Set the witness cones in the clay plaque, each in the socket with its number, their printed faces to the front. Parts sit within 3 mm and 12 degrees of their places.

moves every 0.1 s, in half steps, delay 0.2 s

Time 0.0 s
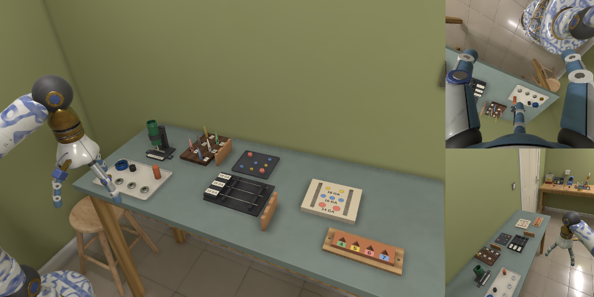C534 R406620399500600501414500551142t500418647i571541647m429541647e345600365

hold
R500498500
R500490500e500492500
R500482500e500480500
R500472500e499470499
R500464500e500464497
R500456500e501458501
R500450500e500456506
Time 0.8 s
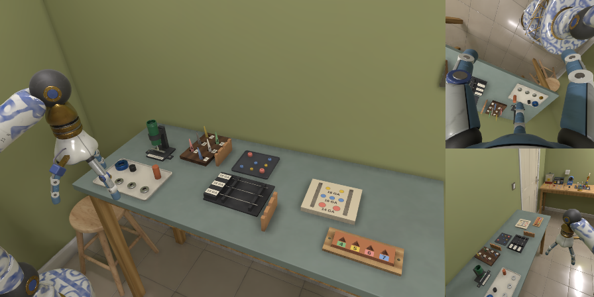C534 R406615399500600501414500551142t500418647i571541647m429541647e345594365

R500446500e502456510
R500452500e502458504
R501458501e500458500
R500460500e499458499
R500458500e500458500
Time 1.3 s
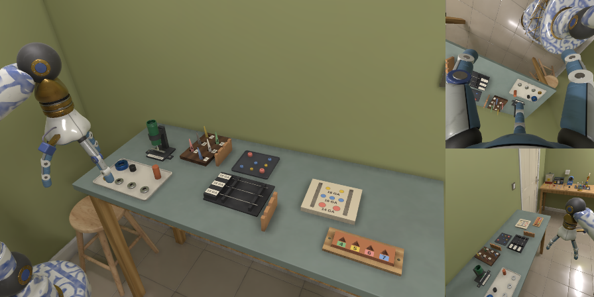C534 R406602399500600501414500551142t500418647i571541647m429541647e345582366

R500460500e500458500
R500458500e500458500
R500458500e500458500
R500458500e500458500
R500460500e500458500
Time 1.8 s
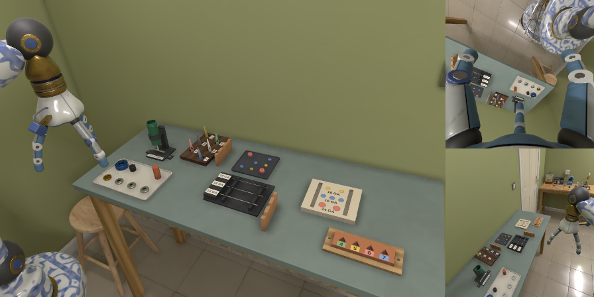C534 R406591398500600501414500551142t500418647i571541647m429541647e345571366

R500456500e501458501
R500458500e501458499
R500458500e500458500
R500460500e500458500
R500458500e500458500
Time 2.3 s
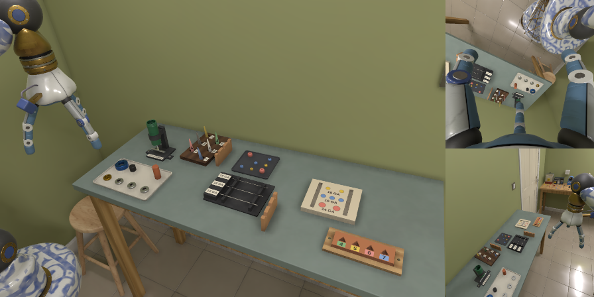C534 R406580399500600501414500551142t500418647i571541647m429541647e345560366

R500458500e500458500
R500458500e500458500
R500460500e501458499
R500460500e501458499
R500458500e500458500
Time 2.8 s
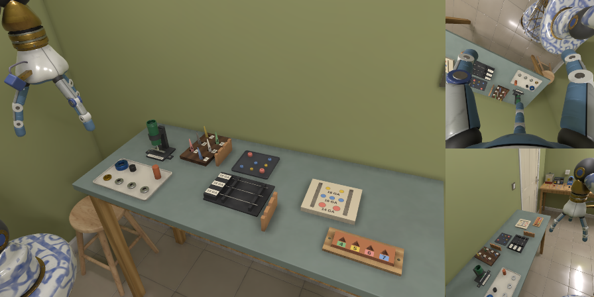C534 R406569399500600500414500551142t500418647i571541647m429541647e345549366

R500458500e500458500
R500458500e500458500
R500460500e501458499
R501466501e500460494
R501474501e498462490
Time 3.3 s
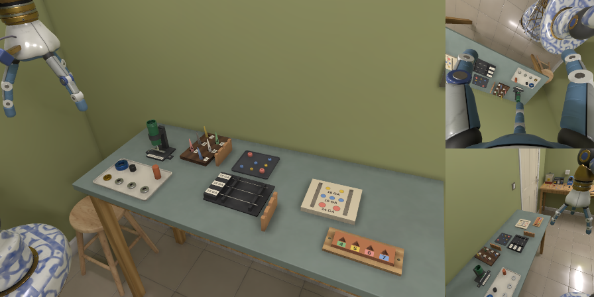C534 R406557398500600501414500551142t500418647i571541647m429541647e345538366

R500482500e498474493
R499490499
hold
hold
hold
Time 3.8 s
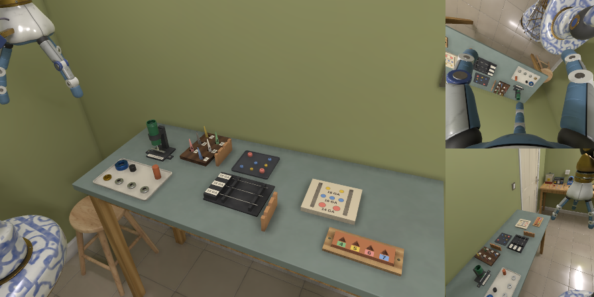C534 R406553399500600500414500551142t500418647i571541647m429541647e345532365

hold
B502497500
B507489500
B514480500
B520471500
B526463499
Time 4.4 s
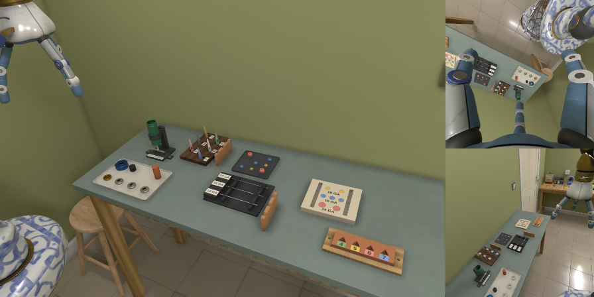C534 R409552399500600501414500551142t500418647i571541647m429541647e350532365

B530456499
B533451499
R503500500 B536447500
B538445500
B538444500
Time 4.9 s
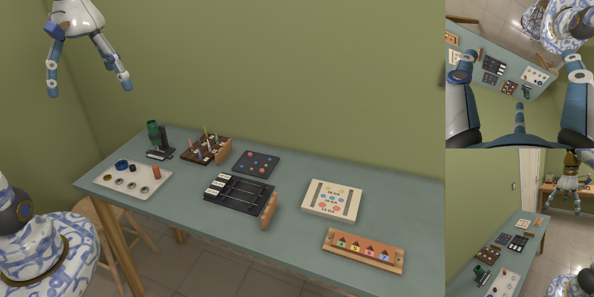C534 R436552400500600501414500551142t500418647i571541647m429541647e379532367

B537445499
B536448499
B534452499
B530457500
B525463500
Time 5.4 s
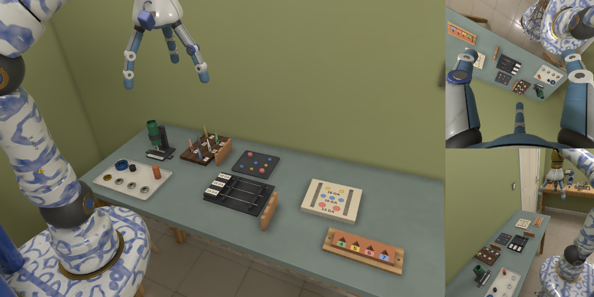C534 R472552402500600501414500551142t500418647i571541647m429541647e413532369

B519471500
B513480499
B507490500
hold
hold
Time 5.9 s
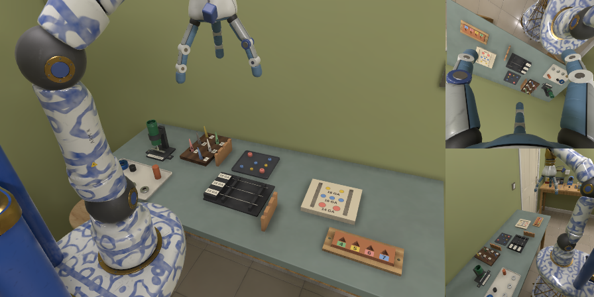C534 R491553403500600501414500552142t500418647i571541647m429541647e430532370

hold
hold
hold
hold
R498512514500502500500t500503500i498499500m502499500
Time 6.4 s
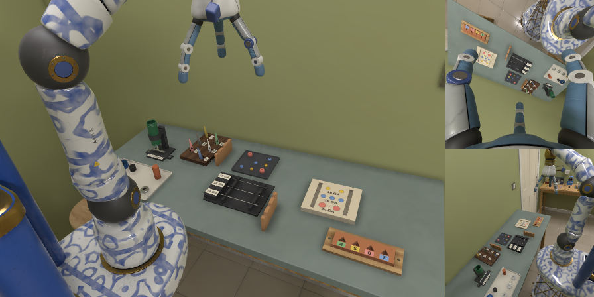C534 R491552403500600501414500551142t500418647i571541647m429541647e430532370

R497526530500506500500t500508500i493496500m507496500
R494540548503508500500t500512500i490494500m510494500
R491550561503510500500t500510500i491495500m509495500
R488560573503512500500t500508500i491495500m509495500
R489566581504512498500t500506500i491495500m509495500
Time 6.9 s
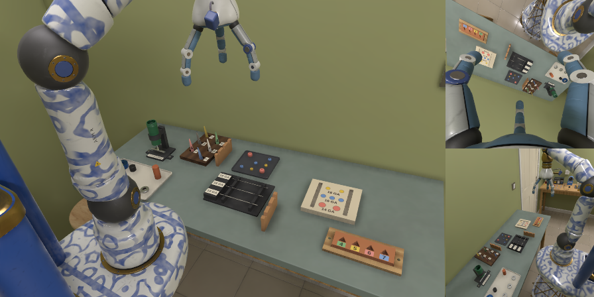C534 R490559411500600501417499555127t500428647i562536647m438536647e429532370

R489568584504512498500t500505500i491495500m509495500
R489568584504512498500t500506500i491495500m509495500
R489570584506512500500t500507500i491495500m509495500
R489570584506512500500t500507500i491494500m509494500
R489568581504512498500t500508500i491494500m509494500
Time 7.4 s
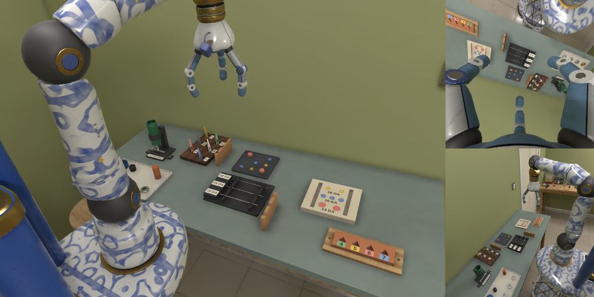C534 R487577433501600503423499564101t500439647i549528647m451528647e429531377

R489568584504512498500t500508500i490494500m510494500
R489570584504512498500t500508500i490494500m510494500
R489570584504512498500t500508500i489494500m511494500
R489570584504512498500t500510500i489494500m511494500
R489568584504512498500t500512499i488494499m512494499
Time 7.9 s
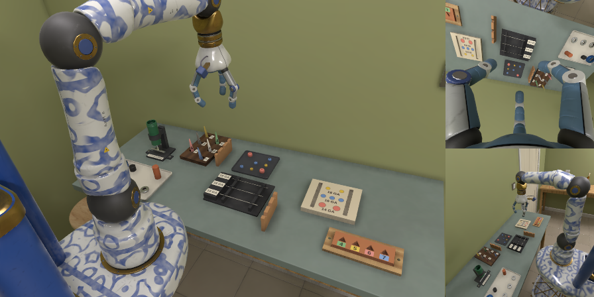C534 R484596455502600505431497572070t500451647i535520647m465520647e431532391

R489568584504512498500t500512499i494497499m506497499
R489568584504512498500t500512500i495497500m505497500
R492570584504512498500t500512500i497498500m503498500
R490570585504512498500t500501500
R490570585504512498500t500503498i492495497m508495497
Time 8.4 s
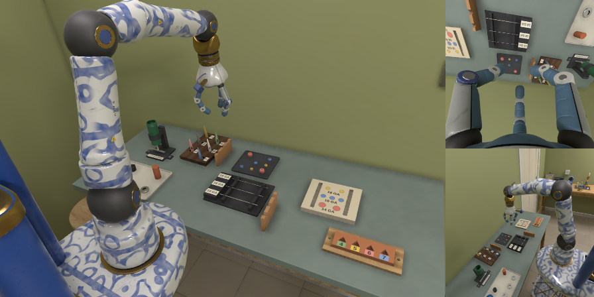C534 R481614477503600507440497580041t500469647i523513647m477513647e432536411

R489568584505512497500t500504500i499500500m501500500e494538578
R489568584505512497500t500505500i497498499m503498499
R489568584504512498500t500506499i495497498m505497498
R490570585504512498500t500501501i502501501m498501501
R490570585505512497500t500500501
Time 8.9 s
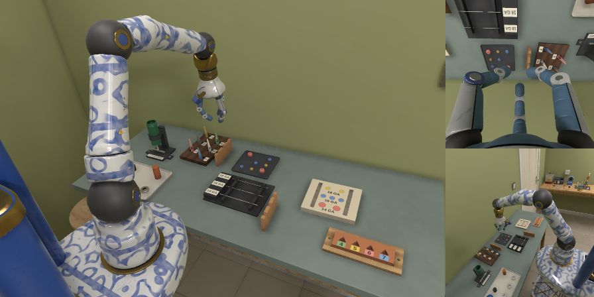C534 R478633500506599509449495586029t500475646i518511646m482511646e432547432

R489570584505512497500
R490568585504512498500
R490570585504510498500
R489570584504510498500
R491560576505512497500
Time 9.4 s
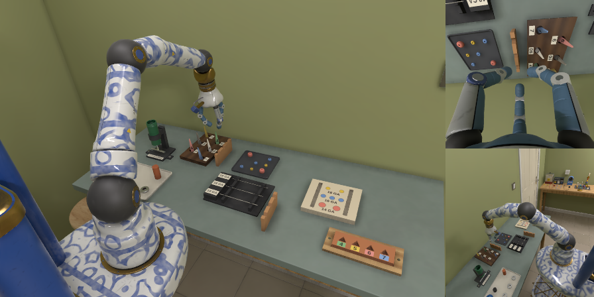C534 R475651522508599510459494591031t500476647i520512647m480512647e433565451

R493550561505512497500
R495536544
R497524530503502500500
R498512517
R499506507
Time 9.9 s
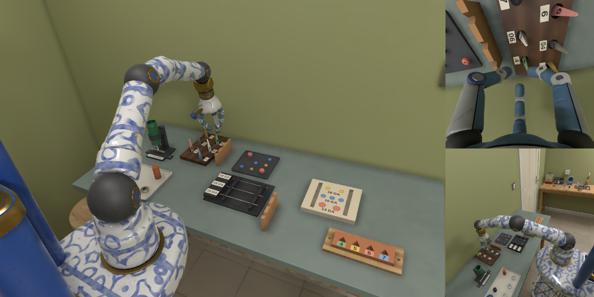C534 R473665538510599511467493594031t500476647i520512647m480512647e435582460

R500500503
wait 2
R500500500
Rt500503500i498499500m503499500
R496508502500502500500t500505500i496497500m504497500
R493520505t500505500i496497500m505497500
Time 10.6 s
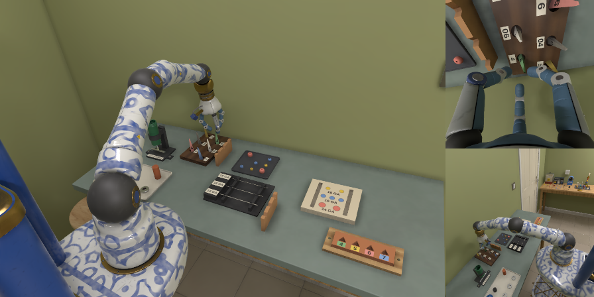C534 R473666540510599512467492594031t500476647i520512647m480512647e435583461

R493536507t500505500i495497500m505497500
R495544509t500505500i495498500m505497500
R499540507t500505500i495498500m505497500
R502528504t500505500i495497500m505497500
R503518500t500505500i495497500m505497500
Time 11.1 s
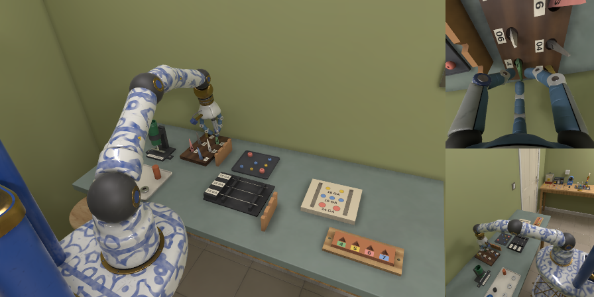C534 R471674542510599511468492594016t500484647i514508647m486508647e435589463

R503508500t500505500i495497500m505497500
Rt500505500i495497500m505497500
R500500500t500506500i495497500m505497500
Rt500502499i497498498m504498498
R500500500t500505496i493496494m508496494
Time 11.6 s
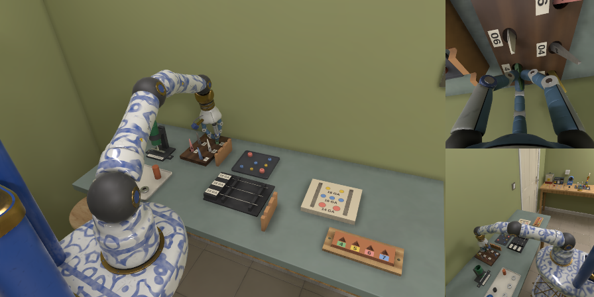C534 R472677542510599512468492594003t500491647i508505648m492504648e436590463

R500494500t500508494i489493491m512493491
R500484500t500509495i488493493
R500472500i489494494e491490498
R500466500
R499476501
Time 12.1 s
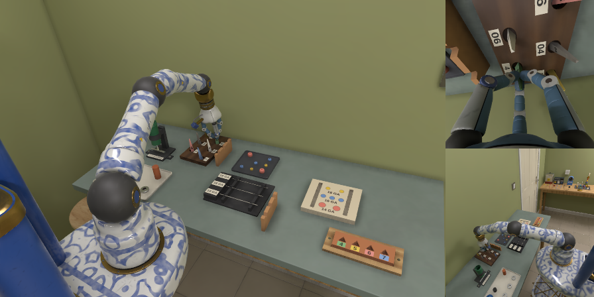C534 R472675542510599512468492594000t500492646i507504646m493504646e435589463

hold
hold
hold
R501474499
R504446493500502500500
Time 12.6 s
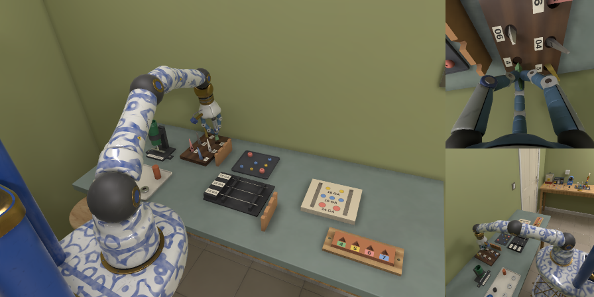C534 R472671542510599512468492594000t500492646i507504646m493504646e435588463

R518432471500504500500
R535436446499508501500
R550456424499512501500
R558480412497516500500
R560494406497516500500
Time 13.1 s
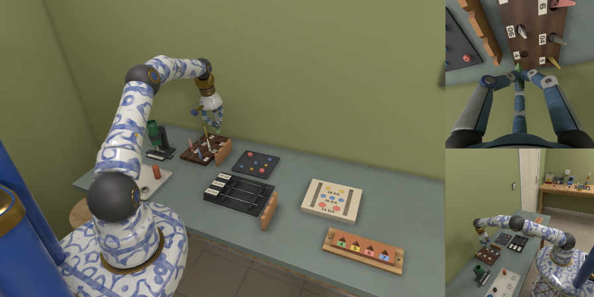C534 R477658534510599512472492596000t500492646i507504646m493504646e435573456

R560498406497516500500
R560498406497516500500e513464471
R560498406496518502500e514470472
R562498407496518502500e520474472
R562498407497516500500e523476472
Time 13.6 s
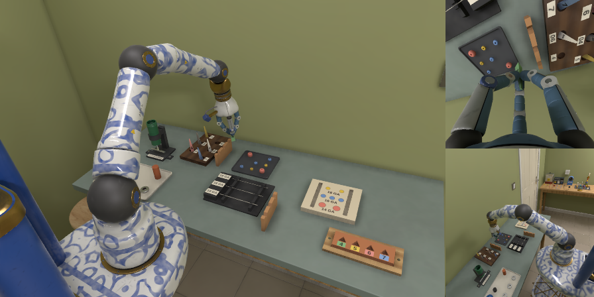C534 R493657509511599509486493599000t500492646i507504646m493504646e438561447

R562500407497516500500e525478472
R560500406497516500500e528480474
R562500407497516500500e528484474
R560500406497516503500e530488476
R559498408497518503500
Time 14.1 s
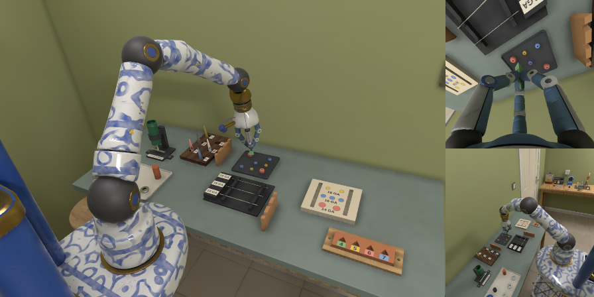C534 R510657484512599505502495600000t500492646i507504646m493504646e445555439

R560498409497518500500
R562500407497516500500
R560500406499516501500
R560500406499516501500
R560498409499516501500
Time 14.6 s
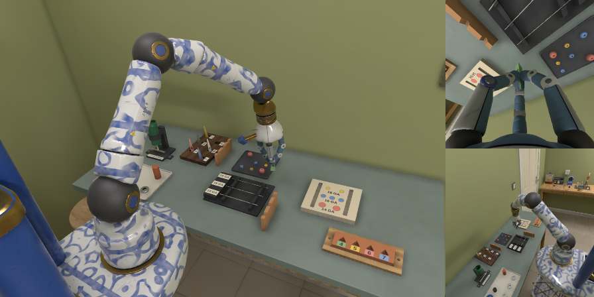C534 R526657459511599502517496598000t500492646i507504646m493504646e455553432

R560498409499516501500
R560500406497516500500e543514482
R560500406497516500500e544518483
R560500409499518501500e548518479
R562498407499518501500e551520473
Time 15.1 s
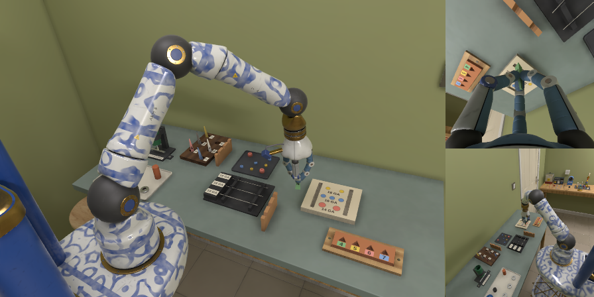C534 R542657434509600499532498595000t500492646i507504646m493504646e467556426

R562502407499516501500e552524472
R560508409500516500500e555530469
R558520412500516500500
R543542431i490493494m510495494
R530560454499504499500
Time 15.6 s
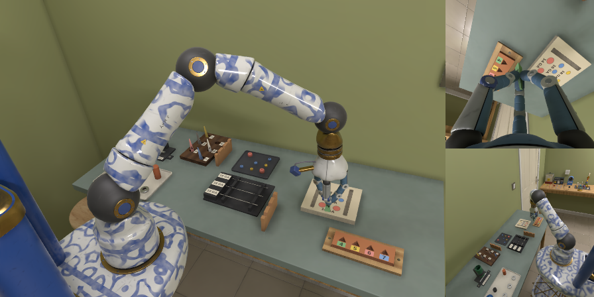C534 R558658410507600498546499589000t500492646i507504646m493504646e482563418

R514558478
R504544493
R499526499
R500510500
hold
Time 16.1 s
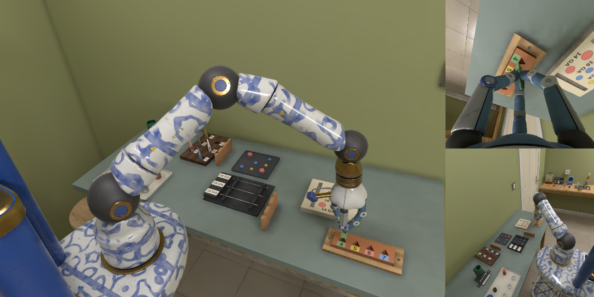C534 R564671401507600497549499587000t500492646i508504646m493504646e489571415

R500500500
hold
hold
R500504508
R502508513500502500500
R502510510
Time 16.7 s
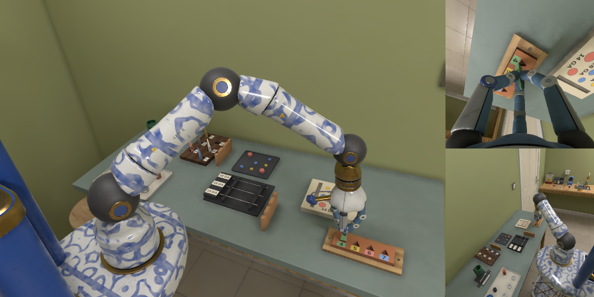C534 R564672402507600497549499587000t500492646i508504646m493504646e489571416

R502510504
R500510500
R500512500
R500512500
R500508500
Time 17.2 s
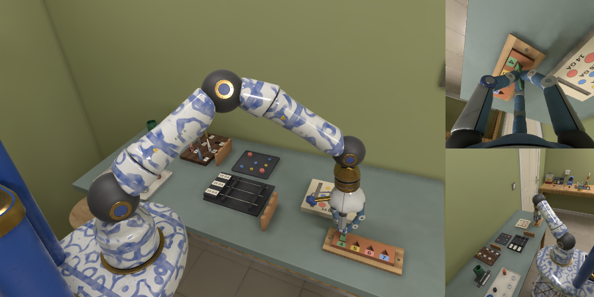C534 R564675403507600497550499587000t500492646i508504646m493504646e490573416

R500504500
hold
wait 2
R499500499t500504498i494497497m505497497
R499502499t500499500i499500500m501500500
Ri501500500m499500500
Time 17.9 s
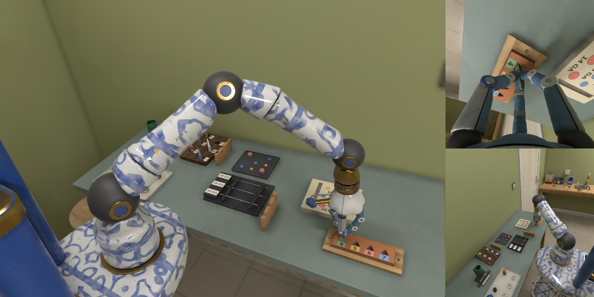C534 R564676403507600497550499587000t500492646i508504646m493504646e490573416

Rt500499500i502501500m499501500
Rt500498499i502501499m498501499
Rt500497499i502501499m498501499
Rt500492500i507504500m492505500
R500498500t500487500i511507500m488507500
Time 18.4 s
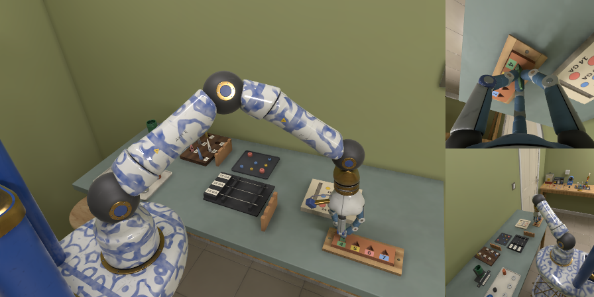C534 R564676403507600497550499587005t500489646i510505646m491505646e490574416

R500490500t500490501
R500478500
R500462500
R500450503t500499500
R489444515500494500500
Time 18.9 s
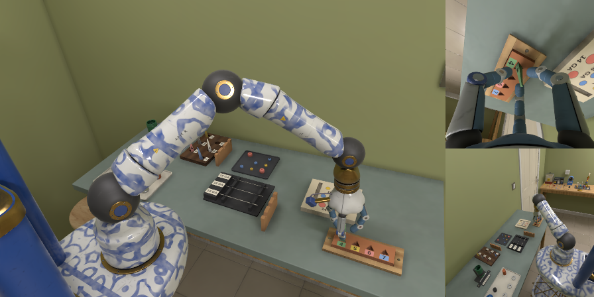C534 R564673403507600497550499587031t500476647i520512646m480512646e489571416

R476448532497484500500e464466516
R458464559497474500500e452466529
R445482579496466499500
R438494590496462499500
R437498591496460499500
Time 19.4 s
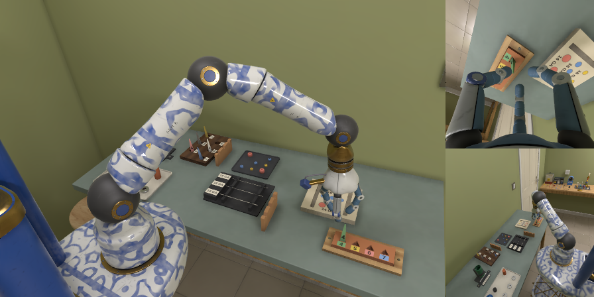C534 R558661412509600496537500593032t500476647i521512646m479512646e478562421

R435500590497460497500
R435500590499460499500
R435500590499460499500
R437500591497460497500e450486525
R437500591497462497500e452490527
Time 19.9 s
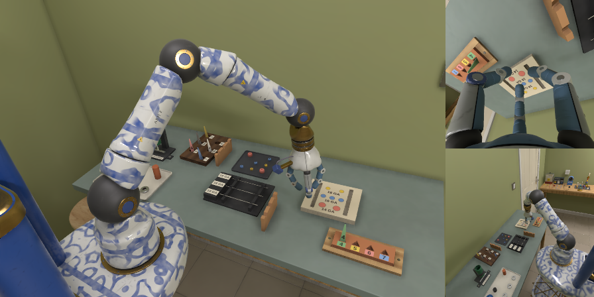C534 R541661436512599497501503600032t500476647i521512646m479512646e465555427

R435500590497462497500e456492522
R437500588500462497500e458492516
R435500590500460497500
R435500590498460496500
R437498591498460496500
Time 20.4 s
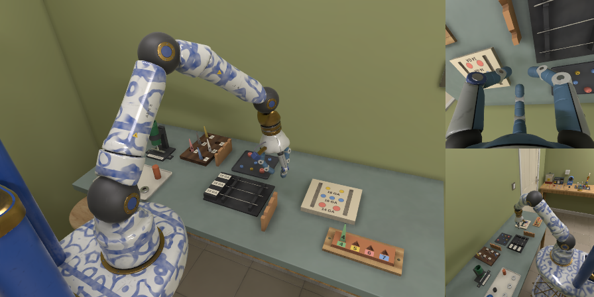C534 R524661460516599500466505594032t500476647i521512646m479512646e452553433

R438498590500462497500
R437500588500462497500
R437500588501462496500
R437500588501460496500
R438500590503460497500e473514524
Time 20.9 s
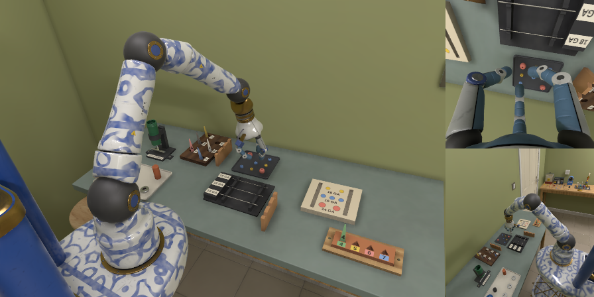C534 R507661485519598505435509575032t500476647i521512646m479512646e444554438

R437500591503460497500e474516525
R435500590501462496500
R437500588503462497500
R437502588503460497500
R438500590504460496500
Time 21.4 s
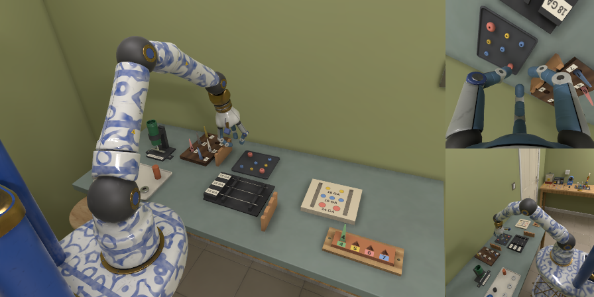C534 R489661509519597513412511547032t500476647i521512646m479512646e438558444

R437500588504462496500
R437502588504462498500
R438508590504460498500
R441514587505460497500
R446518578505460497500
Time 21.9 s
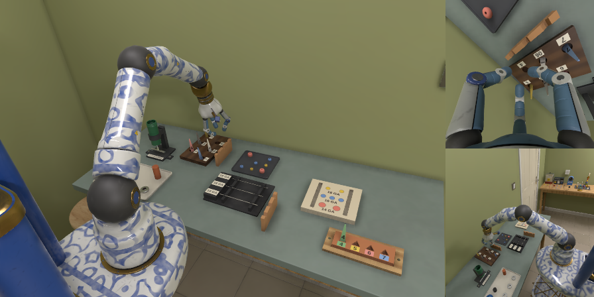C534 R472661533516596521402513513032t500476647i521512646m479512646e436568452

R455520565506462500500e497546527
R469516547506472500500e498536520
R478512534504482498500
R488506519503490500500
hold
